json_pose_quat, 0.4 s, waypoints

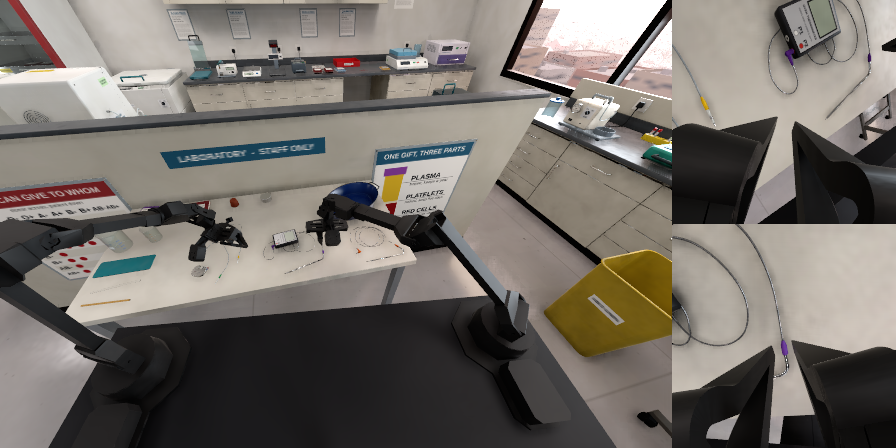R 437 -13 841, -4 14 -99, 11 -98 -14, 16. L 397 269 904, 7 -46 -89, -50 -79 37, 14. Camera -126 -7 1509, 70 -6 -71, -9 -100 0
{"right": {"position": [0.437, -0.013, 0.841], "rotation": [0.071, -0.996, -0.058, 0.016], "gripper": 0.016}, "left": {"position": [0.397, 0.269, 0.904], "rotation": [0.220, 0.940, -0.241, 0.094], "gripper": 0.014}}

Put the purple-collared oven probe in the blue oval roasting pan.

{"right": {"position": [0.423, -0.007, 0.814], "rotation": [0.072, -0.997, -0.011, 0.010]}}
